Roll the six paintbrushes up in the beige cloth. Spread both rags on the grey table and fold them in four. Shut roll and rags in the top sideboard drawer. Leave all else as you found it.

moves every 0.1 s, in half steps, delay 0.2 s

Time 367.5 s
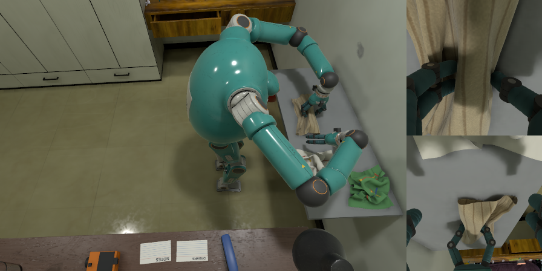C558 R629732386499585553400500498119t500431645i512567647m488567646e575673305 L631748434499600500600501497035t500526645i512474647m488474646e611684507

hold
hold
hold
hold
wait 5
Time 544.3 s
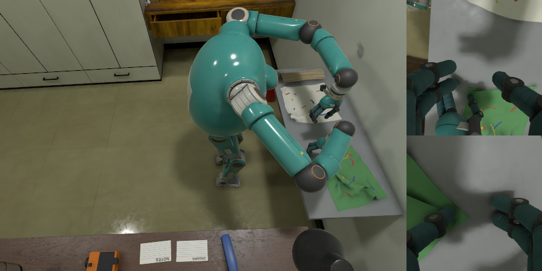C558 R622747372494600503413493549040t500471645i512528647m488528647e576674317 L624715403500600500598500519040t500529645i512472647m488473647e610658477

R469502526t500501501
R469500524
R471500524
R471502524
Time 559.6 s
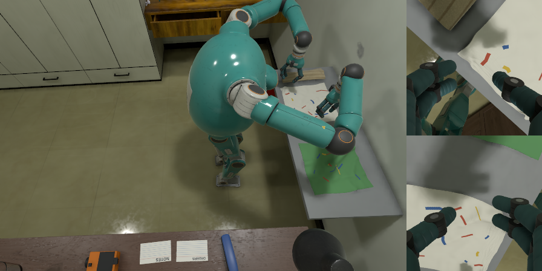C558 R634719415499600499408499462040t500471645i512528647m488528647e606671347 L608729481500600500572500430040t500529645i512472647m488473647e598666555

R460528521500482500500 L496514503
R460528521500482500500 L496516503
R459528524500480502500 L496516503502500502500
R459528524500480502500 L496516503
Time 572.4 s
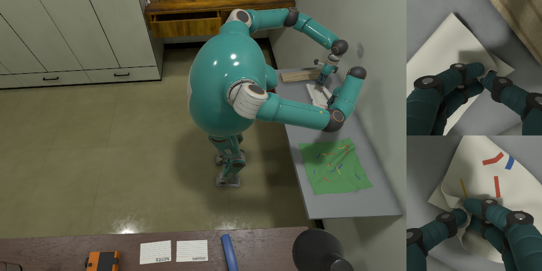C558 R659742437500600500428500570000t500484644i512497644m488497645e613684378 L655743483500600501569500572000t500515643i512503644m488504644e606677539

R494510499 L496510501
L498506498500500500500t500484493
R498502500
hold
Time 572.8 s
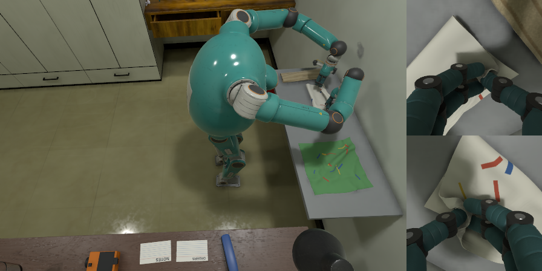C558 R657744436500600500428500570000t500484644i512497644m488497645e613685376 L654745483499600500570501572000t500516643i512503644m488504644e606678540

R500500500
hold
Rm500487493
Rt500513495i500496497m500493495 Lt500487495i500505497m500506496
Rt500505499i500509501m500508500 Lt500496499i500492501m500491501
Rt500497501i500520502m500520501 Lt500503501i500480502m500479502
Rt500494502i500521503m500521502 Lt500506502i500479502m500478502
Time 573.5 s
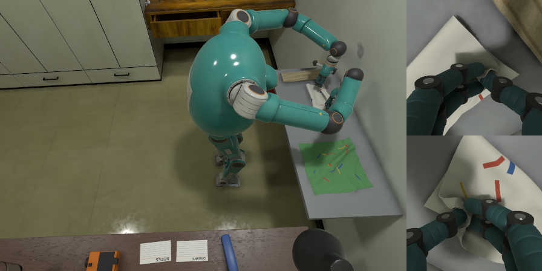C558 R657744436500600500428500570000t500485644i512498644m488498645e613685376 L654745483499600500569500572000t500515644i512502644m488503644e606678539

Rt500492502i500517502m500517501 Li500483502m500483502
Rt500496501i500507501m500508501 Li500493501m500492501
Rm500502500
hold
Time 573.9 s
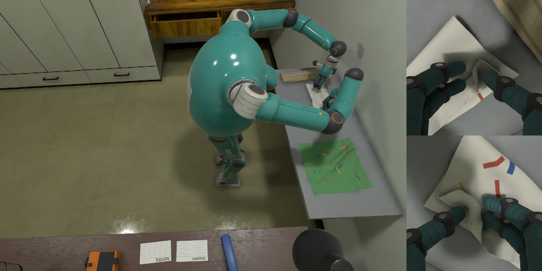C558 R657744436500600499428500570021t500480645i512519646m488518646e613685376 L654745483499600500569500572021t500520645i512482646m488482647e606678539

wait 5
R505500495 L505500507
R513500488 L512500513
R516500484 L516500516
R516500484 L516500516
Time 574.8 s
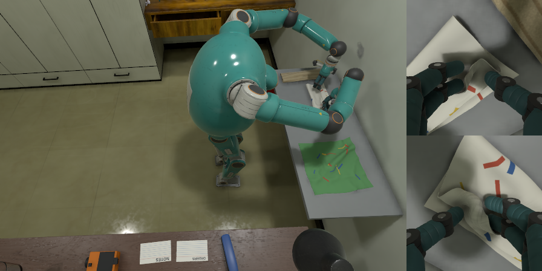C558 R657744436500600499428500570022t500479645i512520647m488519647e613685376 L654745483499600500570500572022t500520646i512481647m488481647e606678540

R518498483 L517498518
R518496483 L519496518
R518494483 L517492518
R516490484 L514490516
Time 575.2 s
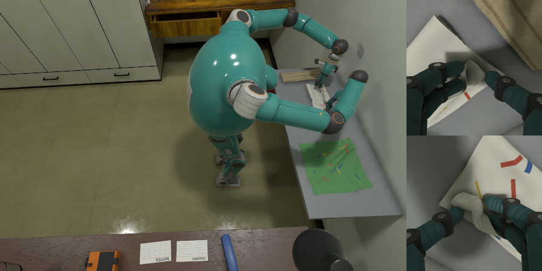C558 R661744433500600500428500570022t500479645i512520647m488519647e613685376 L657745487499600500569501572022t500520646i512481647m488481647e606678540

R513484488 L512486513
R509480491500498500500 L509480509
R505478495 L505476505
R502474498 L502474502
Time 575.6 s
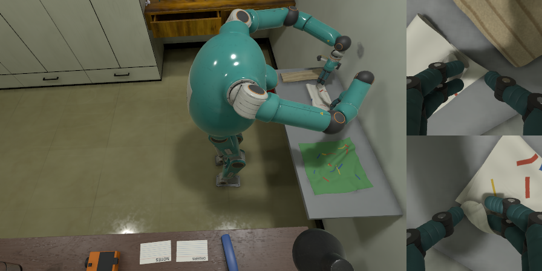C558 R664741429500600500428500570022t500479645i512520647m488519647e613683375 L661743490499600500569501572022t500520646i512481647m488481647e606677540

R500472500 L500474500
R500472500 L500472500
R500474500 L500474500
R500474500 L500474500
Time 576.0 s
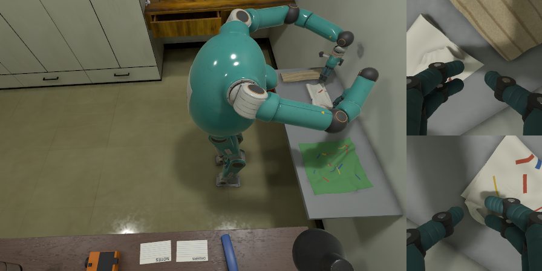C558 R665736429500600500428500569022t500479645i512520647m488519647e614680374 L661738491499600500569500572022t500520646i512481647m488481647e606674541

R500476500 L500476500
R500478500 L500476500
R500478500 L500478500
R500480502 L500482500
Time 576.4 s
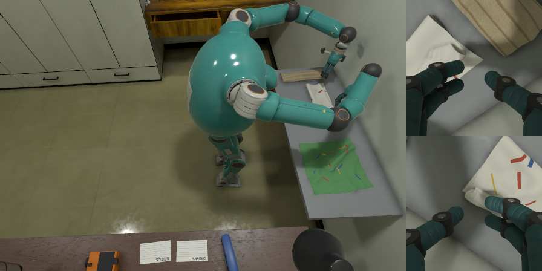C558 R665730429500600500428500569022t500479645i512520647m488519647e615677374 L662732491499600500569500572022t500520646i512481647m488481647e606671541

R500488500 L498490500
hold
hold
hold
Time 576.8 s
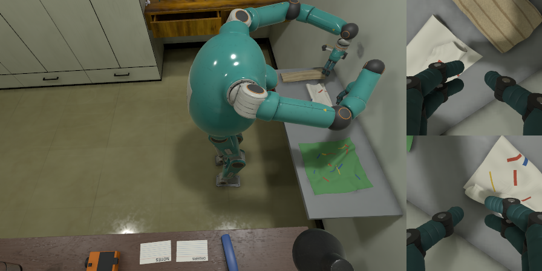C558 R665726429500600500428500569022t500479645i512520647m488519647e615675374 L661728491499600500569501572022t500520646i512481647m488481647e606669541

R494502503500496500500t500491500i500508500m500509500
R489504506502492502500t500483500i500517500m500517500
R486504504502490502500t500476500i500524500m500524500
R486504504500490502500t500474500i500527500m500527500
R485504506500488502500t500477500i500524500m500524500
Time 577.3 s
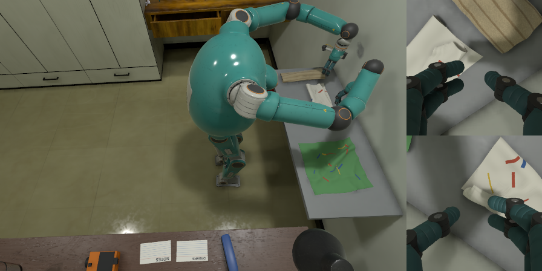C558 R664727429500600500426499567037t500472646i512526647m488526647e615675373 L661728491499600500569501572022t500520646i512481647m488481647e606669541

R485504506502488502500
R485504506502488502500
R485504506503488504500
R483506506503488504500
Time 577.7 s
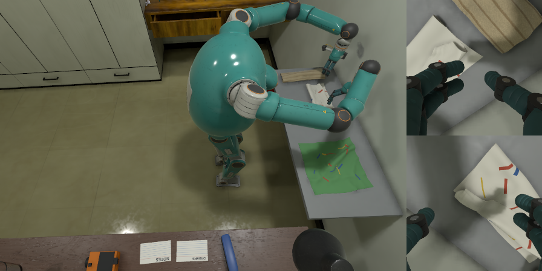C558 R661727430498600501420498560094t500444646i512555647m488555647e614676372 L661728491499600500569501572022t500520646i512481647m488481647e606669541

R483506506500488502500
R482506504500486502500
R483504506503486504500
R483504506503486504500
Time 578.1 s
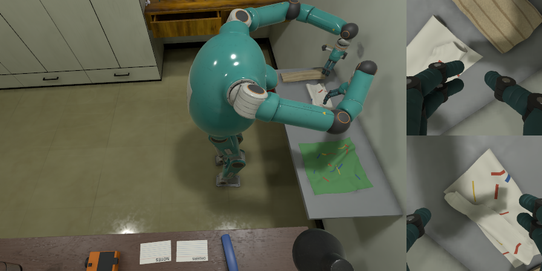C558 R657729432496600502415496553098t500442646i512557647m488557647e614678371 L661728491499600500569501572022t500520646i512481647m488481647e606669541

R483506506502484502500
R482508502502484502500
R482510500501484504500
R484510498501482504500
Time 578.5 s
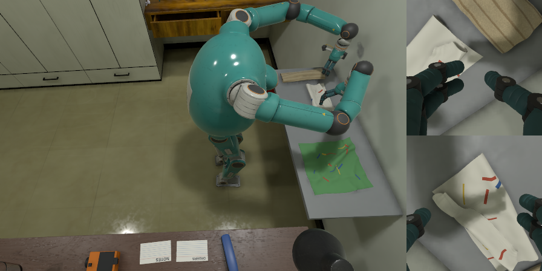C558 R653730433494600503410494543099t500441646i512557647m488557647e614679371 L661728491499600500569501572022t500520646i512481647m488481647e606669541

R484512498501480504500
R483512496501480504500
R483512496501480504500
R483512496500480502500
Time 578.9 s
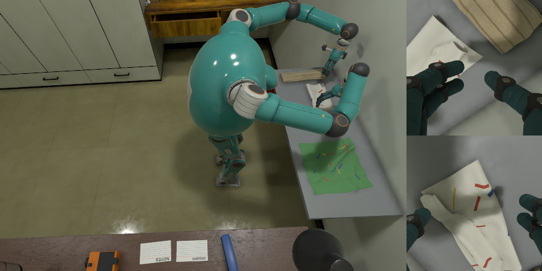C558 R649732433491600502405491530099t500441646i512557647m488557647e613680369 L661728491499600500569501572022t500520646i512481647m488481647e606669541

R483512496500480502500
R485512496501480504500
R485512496501480504500
R488512498503484504500
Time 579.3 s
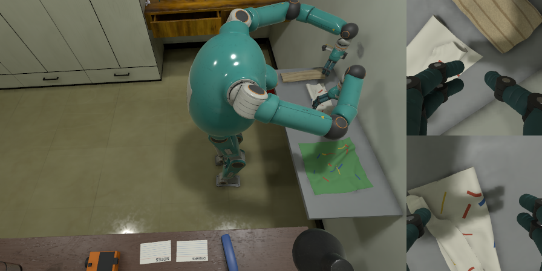C558 R645735432489599501402489515099t500441646i512557647m488557647e612681368 L661728491499600500569501572022t500520646i512481647m488481647e606669541

R488514498502486502500
R490514499500490502500
R494514499500494502500
R496516501
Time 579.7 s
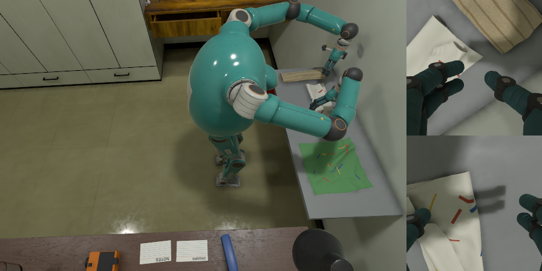C558 R642738431487599501401487502099t500441646i512557647m488557647e612683367 L661728491499600500569501572022t500520646i512481647m488481647e606669541

R496518501
R496516503
R498516502
R498514500
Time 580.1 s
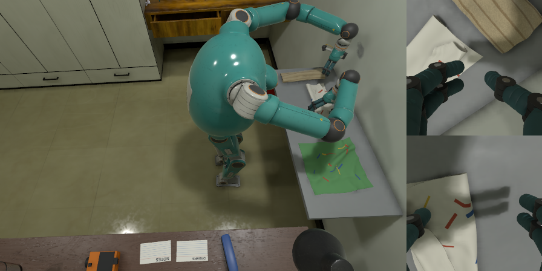C558 R641741431486599500401486499099t500441646i512557647m488557647e611685367 L661728491499600500569501572022t500520646i512481647m488481647e606669541

R498514500
R498508500
hold
hold
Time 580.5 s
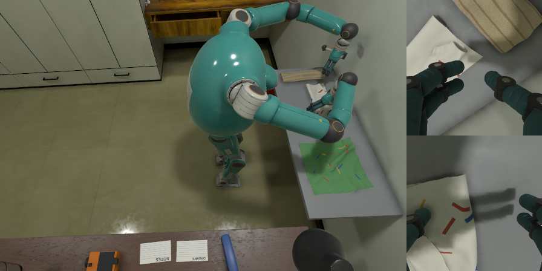C558 R641744432486599500401486499099t500441646i512557647m488557647e611686367 L661728491499600500569501572022t500520646i512481647m488481647e606669541

hold
R508500499
R514500500
R516500502498498498500
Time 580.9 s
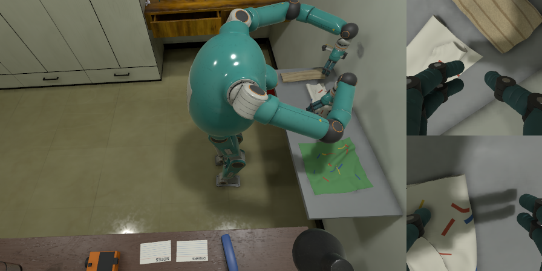C558 R641745432486599500401486499099t500441646i512557647m488557647e611687367 L661728491499600500569501572022t500520646i512481647m488481647e606669541

R516500502
R518500502
R520500501
R520500501
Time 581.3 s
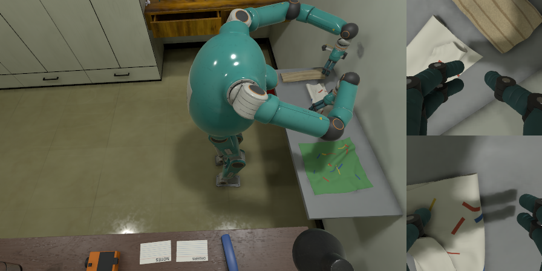C558 R644745432486599499401486498099t500441646i512557647m488557647e612686369 L661728491499600500569501572022t500520646i512481647m488481647e606669541

R519502504
R521502503
R521500503
R521498505
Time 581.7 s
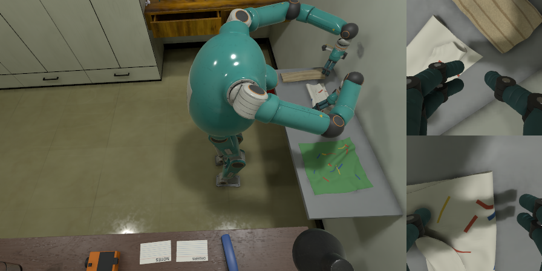C558 R649745432486599499401486498099t500441646i512557647m488557647e612685372 L661728491499600500569501572022t500520646i512481647m488481647e606669541

R521500507
R519500510
R515500510
R510500515
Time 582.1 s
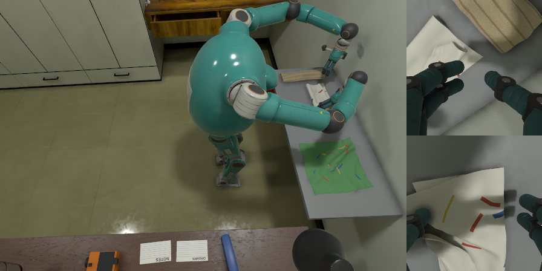C558 R653745433486599499401486498099t500441646i512557647m488557647e613684376 L661728491499600500569501572022t500520646i512481647m488481647e606669541

R504500518
R501500520
R499500520
R499500520
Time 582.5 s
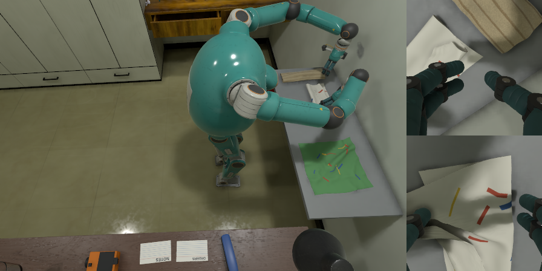C558 R655745437486599499401486498099t500441646i512557647m488557647e614683381 L661728491499600500569501572022t500520646i512481647m488481647e606669541

R497500521
R497500521
R498500518
R498500518
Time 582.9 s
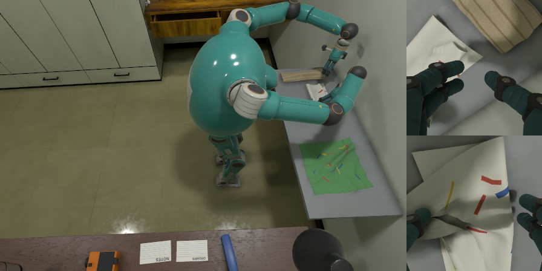C558 R655745441486599499401486498099t500441646i512557647m488557647e614683384 L661728491499600500569501572022t500520646i512481647m488481647e606669541

R498500518
R498500516
R498500514
R499500510
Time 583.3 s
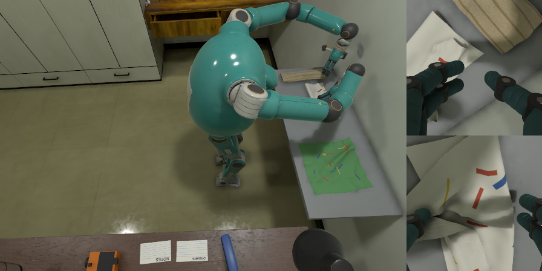C558 R654745445486599499401486498099t500441646i512557647m488557647e614683388 L661728491499600500569501572022t500520646i512481647m488481647e606669541

hold
R500500500
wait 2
R500502500
hold
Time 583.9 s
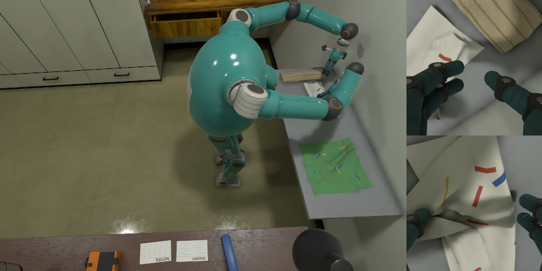C558 R654745447486599499401486498099t500441646i512557647m488557647e614683390 L661728491499600500569501572022t500520646i512481647m488481647e606669541

R498504500
R498504500
R500504500
Rt500499500
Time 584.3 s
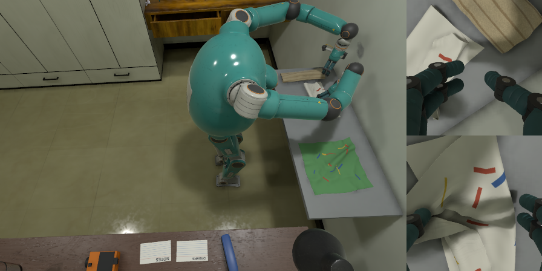C558 R654745447486599499401486498099t500441646i512557647m488557647e614683390 L661728491499600500569501572022t500520646i512481647m488481647e606669541

R500502500
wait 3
R500502498
R497502494
R497502490t500500499
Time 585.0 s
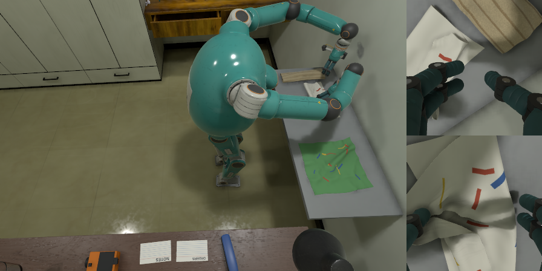C558 R654746447487599499401487498099t500441646i512557647m488557647e614683390 L661728491499600500569501572022t500520646i512481647m488481647e606669541

R496502486
R496502484
R496502484
R496502484
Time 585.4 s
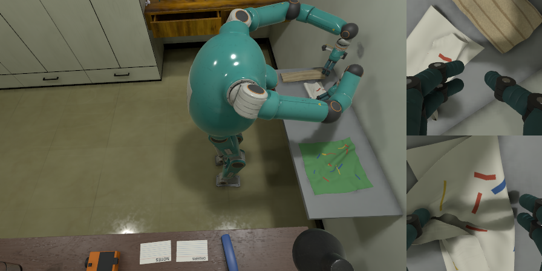C558 R653746445487599499401487498099t500441645i512557647m488557647e614683388 L661728491499600500569501572022t500520646i512481647m488481647e606669541

R496502484500500502500
R496502484t500501501
R496502484
R496502484
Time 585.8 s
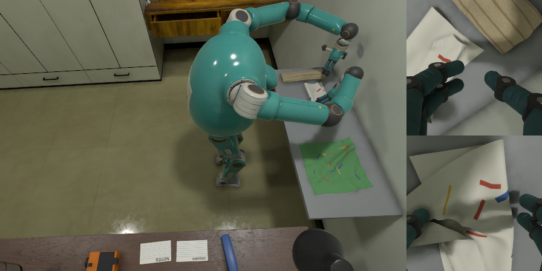C558 R653746442487599499401487498100t500440645i512557647m488557647e614684384 L661728491499600500569501572022t500520646i512481647m488481647e606669541

R496502486
R496504488
R499504492
hold
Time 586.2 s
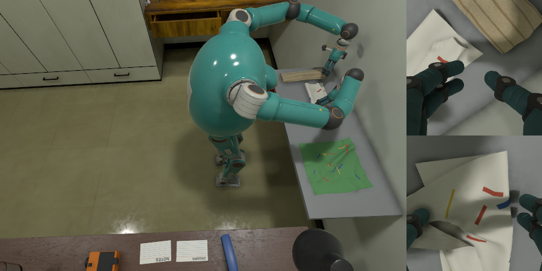C558 R652746439487599500401487498100t500440645i512557647m488557647e614684380 L661728491499600500569501572022t500520646i512481647m488481647e606669541

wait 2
R498490498t500505501i500497500m500497500
R496480497t500513501i500489500m500489500
R496472499502500502500t500512500i500489500m500489500
R494472501502498502500i500489500m500489500 L500498500
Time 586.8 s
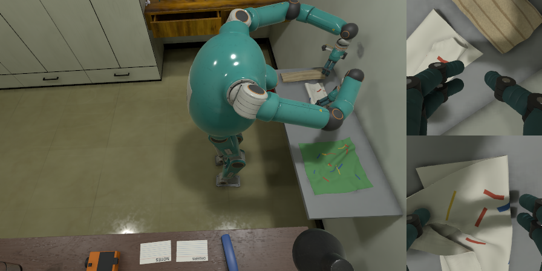C558 R651745438486599499401486498098t500442646i512557647m488557647e614684379 L661728491499600500569501572022t500520646i512481647m488481647e606669541

R488472502500494502500t500504500i500489500m500489500
R482474504498490502500t500503500i500489500m500488500
R479478507500486500500t500505500i500489500m500489500
R475480507500482500500t500507500i500495500m500495500
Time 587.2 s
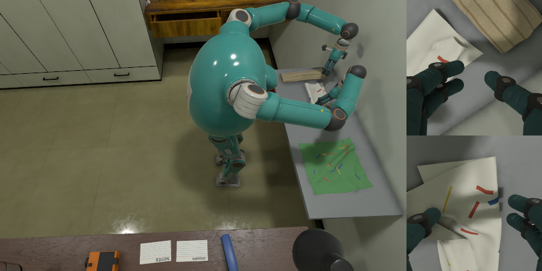C558 R650739438485599500401485496073t500453646i512544647m488544647e614682377 L661728491499600500569501572022t500520646i512481647m488481647e606669541

R473482506500480500500t500509500i500496500m500497500
R475484507500482500500t500502499i500497499m500497499
R477486507500482502500t500508498i500491498m500491498
R479486507500484502500t500502500i500499500m500499500
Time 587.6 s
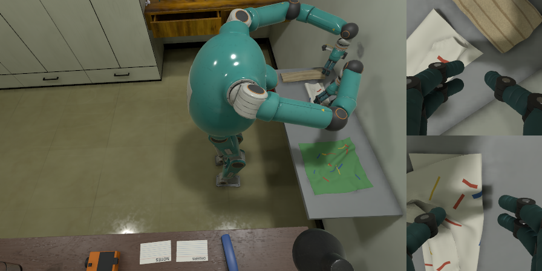C558 R644735439486599498402486483057t500460646i512535647m488535647e614680376 L661728491499600500569501572022t500520646i512481647m488481647e606669541

R488492504t500510499i500494500m500495500
R496498501500498500500t500501501i500504501m500504501
hold
hold
